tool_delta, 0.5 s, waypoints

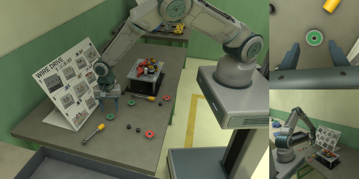R -122 619 714, 1 100 0, -100 1 -6, 54. Base. Camera 677, -1 58 81, 100 1 0

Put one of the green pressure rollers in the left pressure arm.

R499500543500501500500 B500500500
